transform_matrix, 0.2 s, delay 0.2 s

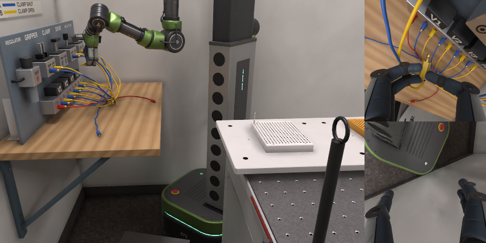R 5 -217 624, 37 16 -92, 78 48 40, 126, tips 0 -75 146, 12 74 147, -12 74 147. L 300 531 1076, 20 10 -97, 94 -31 16, 3, tips 0 8 126, 12 -13 131, -12 -10 131. Base. Camera -884 1323 1346, 59 -72 -37, -77 -63 -1
right matrix: -0.503 0.782 0.368 0.005 0.863 0.480 0.161 -0.217 -0.051 0.399 -0.916 0.624; gripper: 0.126; thumb: 0.000 -0.075 0.146; index: 0.012 0.074 0.147; middle: -0.012 0.074 0.147
left matrix: 0.287 0.937 0.201 0.300 0.944 -0.312 0.104 0.531 0.160 0.160 -0.974 1.076; gripper: 0.003; thumb: 0.000 0.008 0.126; index: 0.012 -0.013 0.131; middle: -0.012 -0.010 0.131
base: 0.000 0.000 0.000

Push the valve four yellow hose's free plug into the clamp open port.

left matrix: 0.545 0.796 0.263 0.362 0.821 -0.570 0.021 0.526 0.166 0.205 -0.965 1.073; gripper: 0.000; thumb: 0.000 -0.003 0.119; index: 0.012 0.001 0.123; middle: -0.012 0.001 0.124
